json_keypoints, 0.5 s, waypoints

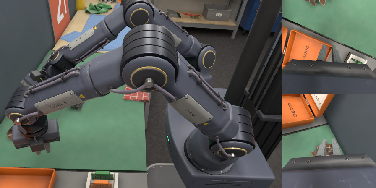R 707 21 892, 61 48 -64, 80 -38 47, 16. L 583 173 877, 9 -21 -97, -94 -33 -1, 17. Base. Camera 330 602 1443, -5 -79 -61, -100 0 7
{"right": {"points": [634.0, -36.0, 968.7, 692.2, 28.3, 883.7, 721.2, 14.4, 901.0]}, "left": {"points": [572.4, 197.7, 994.1, 565.6, 166.7, 877.0, 600.1, 178.9, 877.5]}, "base": [0.0, 0.0, 0.000]}

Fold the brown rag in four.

{"right": {"points": [640.5, -27.9, 953.9, 717.5, 1.5, 864.8, 737.7, -24.0, 881.4]}, "left": {"points": [572.4, 197.5, 993.8, 565.5, 166.5, 876.7, 600.0, 178.7, 877.1]}, "base": [0.1, 0.1, 0.000]}
